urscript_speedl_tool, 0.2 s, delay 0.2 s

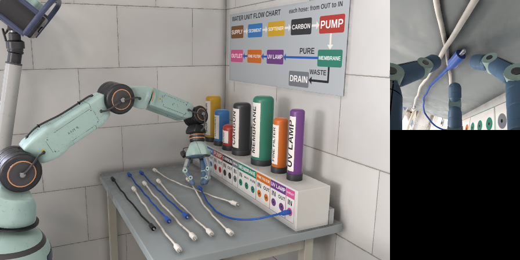R 18 487 1436, 7 93 -37, 98 1 20, 40, tips 0 -28 147, 25 14 146, -24 14 147. Base. Camera 523, 0 20 98, 100 0 0

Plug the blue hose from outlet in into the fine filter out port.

speedl(in_tool([0.015, -0.001, 0.035, 0.00, 0.00, 0.00]), a=5)
rq_move(210)
set_thumb([0.000, 0.016, 0.000])
set_index([-0.016, -0.008, 0.000])
set_middle([0.014, -0.008, -0.002])
set_base([0.000, 0.000, 0.00])
